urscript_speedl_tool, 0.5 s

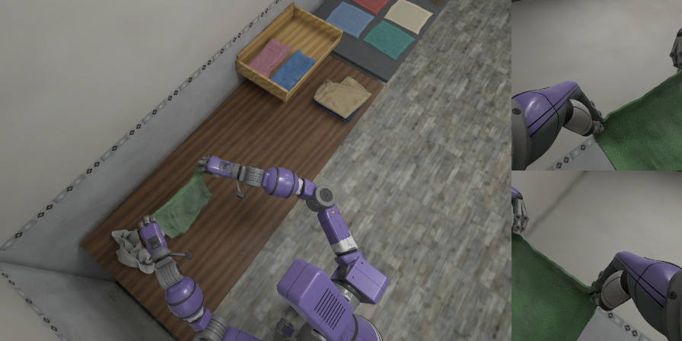R -199 1115 500, -75 62 21, -60 -78 17, 0, tips 13 38 124, 22 48 125, 3 50 126, -13 47 122. L -358 1104 294, -39 62 68, 31 78 -54, 0, tips 14 -39 125, 22 -49 125, 6 -50 126, -12 -46 122. Base. Camera 1583, 2 91 41, 100 -2 0

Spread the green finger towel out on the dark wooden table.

speedl(in_tool([0.017, -0.089, 0.019, 0.07, -0.01, 0.00]), a=5) # right
rq_move(255) # right
set_thumb([0.000, 0.000, 0.000]) # right
set_index([0.000, 0.000, 0.000]) # right
set_middle([0.000, 0.000, 0.000]) # right
set_ring([0.000, 0.000, 0.000]) # right
speedl(in_tool([0.017, 0.089, 0.017, -0.05, 0.01, 0.00]), a=5) # left
rq_move(254) # left
set_thumb([0.000, 0.000, 0.000]) # left
set_index([0.000, 0.000, 0.000]) # left
set_middle([0.000, 0.000, 0.000]) # left
set_ring([0.000, 0.000, 0.000]) # left
set_base([0.000, 0.000, 0.000])
